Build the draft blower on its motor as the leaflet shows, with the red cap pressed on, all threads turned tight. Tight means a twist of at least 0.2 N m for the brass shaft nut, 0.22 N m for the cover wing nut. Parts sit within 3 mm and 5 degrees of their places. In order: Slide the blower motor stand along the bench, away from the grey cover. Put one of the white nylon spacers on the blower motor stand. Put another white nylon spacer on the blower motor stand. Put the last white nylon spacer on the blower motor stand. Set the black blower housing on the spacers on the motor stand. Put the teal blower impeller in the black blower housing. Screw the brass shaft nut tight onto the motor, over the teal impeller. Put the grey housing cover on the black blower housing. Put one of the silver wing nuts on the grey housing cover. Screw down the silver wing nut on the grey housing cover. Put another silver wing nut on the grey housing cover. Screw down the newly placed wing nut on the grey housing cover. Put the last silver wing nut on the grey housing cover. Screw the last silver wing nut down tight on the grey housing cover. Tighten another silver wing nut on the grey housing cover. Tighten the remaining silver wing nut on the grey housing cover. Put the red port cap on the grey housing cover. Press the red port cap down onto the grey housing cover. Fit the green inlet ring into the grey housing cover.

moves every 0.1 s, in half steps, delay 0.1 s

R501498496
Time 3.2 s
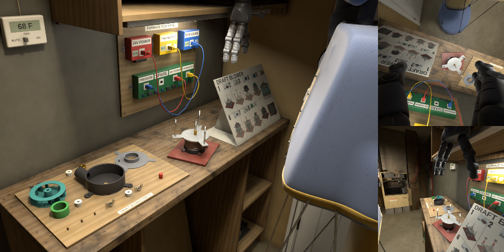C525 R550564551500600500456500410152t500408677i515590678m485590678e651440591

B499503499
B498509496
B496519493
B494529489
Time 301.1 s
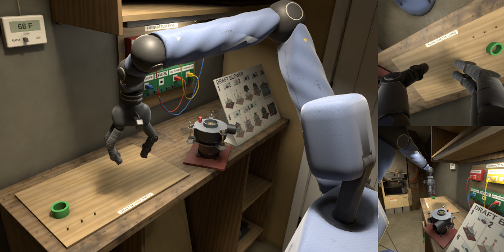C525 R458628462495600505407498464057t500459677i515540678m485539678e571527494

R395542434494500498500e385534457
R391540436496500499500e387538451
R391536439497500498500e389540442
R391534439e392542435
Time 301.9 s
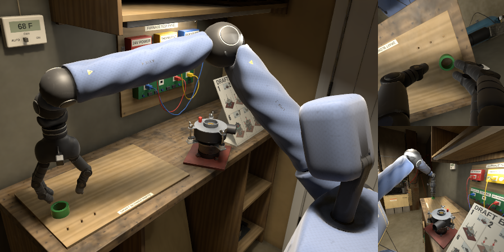C525 R416643437501600500407501464057t500459677i515540678m485539678e526541468

R493498495
hold
hold
hold
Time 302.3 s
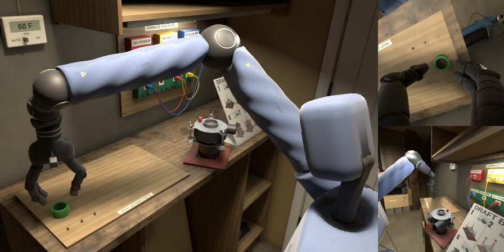C525 R414643436500600500407500464058t500459677i515540678m485539678e523543465

hold
R500500500
hold
hold
hold
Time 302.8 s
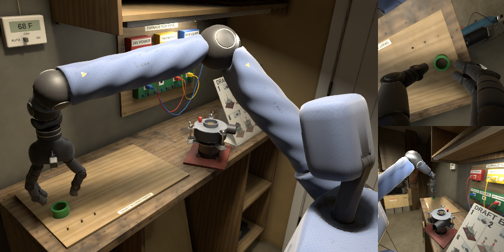C525 R413643436500600500407500464058t500459677i515540678m485539678e523543466

R501512498
R500528500
R498536499
R498536499
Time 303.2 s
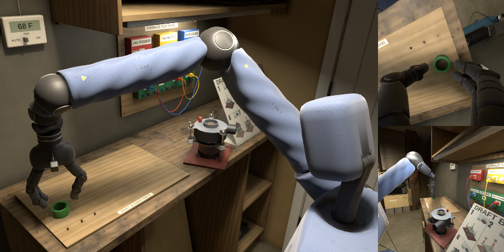C525 R413648436500600500407500464058t500459677i515540678m485539678e522544467

R501530498
R501524498
hold
R501502498
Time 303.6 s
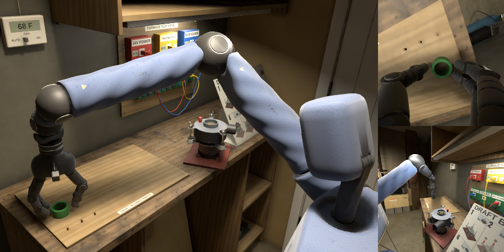C525 R413654436500600500407500464058t500459677i515540678m485539678e520548470

hold
hold
Rt500504500i500496500m500496500
Rt500511500i500489500m500489500
Rt500503500i500498500m500498500
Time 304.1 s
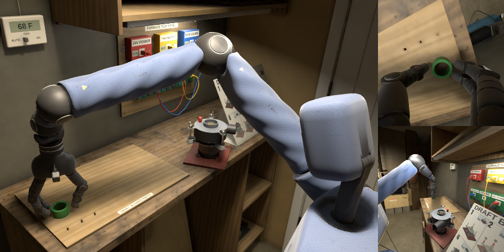C525 R413654436500600500407500464054t500461677i515538678m485538678e520548470

Rt500502500i500498500m500498500
Rt500501500i500496500m500499500
Rt500501500i500496500m500499500
Ri500496500
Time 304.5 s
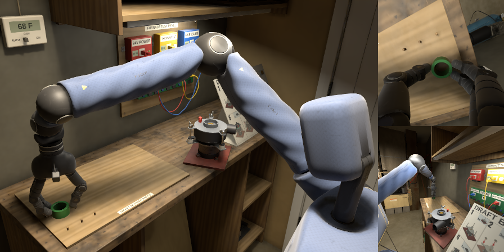C525 R413654436500600500407500464045t500466677i515532678m485534678e520548470

Rt500502500i500499500m500498500
Rt500506498i500497499m500495499
Rt500510497i500494498m500493498
R500496497t500510497i500493498m500493498
R500482497t500510498m500493499
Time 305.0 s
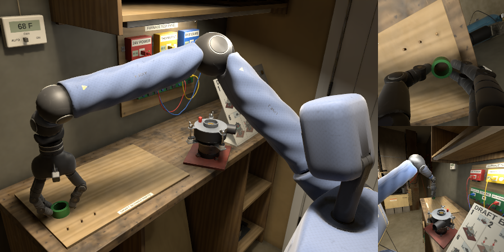C525 R413654436500600500407500464041t500468676i515531678m485532678e520548470

R506470499500498500500e508486489
R524472507500494500500t500509498e522478504
R548478519500490500500i500493499m500492498
R574480538500482500500
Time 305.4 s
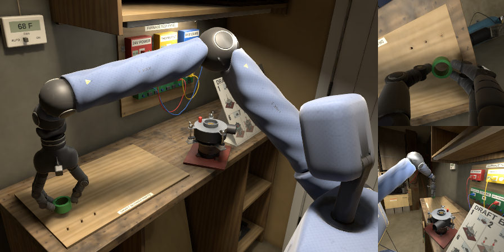C525 R417650437500600500408500461041t500468676i515531678m485532678e523545470

R594476550500476500500
R604470554500470500500e594460557
R602466556501464498500
R600460557501462498500
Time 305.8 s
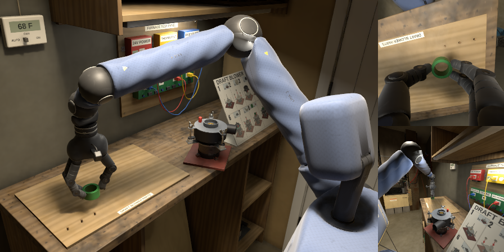C525 R436645449499600500417499444041t500468676i515531678m485532678e540538483

R594460558500460497500e598464535
R592458561500458497500e599464524
R590456560501456498500e598466518
R589454561501454498500e598468514
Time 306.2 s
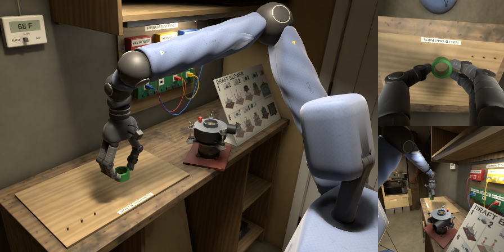C525 R457636462499600500438499421041t500468676i515531678m485532678e563529491

R586452562501454498500e596470507
R585452563501454498500e587488523
R583454567501454498500e583496528
R580456570501454498500e581500524
